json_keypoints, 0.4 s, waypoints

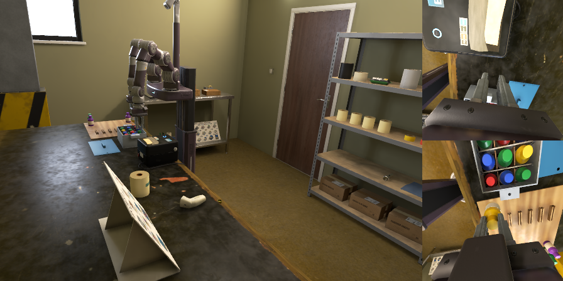R 279 -27 1076, 0 -1 -100, 100 -1 0, 25. L 358 397 1081, 0 0 -100, 100 -1 0, 22. Base. Camera 833 2115 1622, -48 -81 -33, -87 49 5
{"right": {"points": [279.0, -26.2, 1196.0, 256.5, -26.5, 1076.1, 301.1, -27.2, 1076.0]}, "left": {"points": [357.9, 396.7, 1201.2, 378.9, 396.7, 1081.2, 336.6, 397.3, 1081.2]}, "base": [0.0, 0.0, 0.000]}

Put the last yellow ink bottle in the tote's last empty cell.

{"right": {"points": [288.5, 126.0, 1194.0, 278.3, 127.0, 1074.0, 298.3, 126.4, 1074.0]}, "left": {"points": [358.4, 395.8, 1201.4, 379.2, 395.9, 1081.3, 336.9, 396.4, 1081.4]}, "base": [0.0, 0.1, 0.000]}
